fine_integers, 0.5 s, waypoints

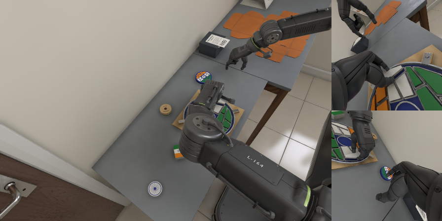R 463 -328 115, 0 0 -100, 87 49 0, 37, tips 13 6 104, 13 73 106, 5 37 62, -8 34 55, -18 33 50. L 465 -179 37, 0 0 -100, -20 98 0, 10, tips 13 -23 104, 13 -53 106, 5 -37 60, -8 -34 53, -18 -33 48. Base. Camera 301 350 757, 39 -40 -83, -81 -58 -9
46345,-32789,11477,15911,27046,18,3696,1264,557,10438,1302,7323,10569,546,3701,6194,-812,3433,5514,-1799,3284,4984,46499,-17892,3747,3196,-31229,29,963,1316,-2267,10395,1328,-5308,10566,539,-3672,5974,-840,-3373,5283,-1829,-3313,4827,0,0,0

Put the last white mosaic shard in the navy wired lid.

46347,-32794,11479,15910,27045,17,3686,1268,546,10437,1305,7342,10569,547,3702,6204,-813,3433,5520,-1781,3286,4992,46609,-17900,3187,3196,-31227,29,862,1373,-2268,10455,1298,-5306,10550,539,-3672,5874,-842,-3379,5262,-1731,-3313,4730,-7,-4,0
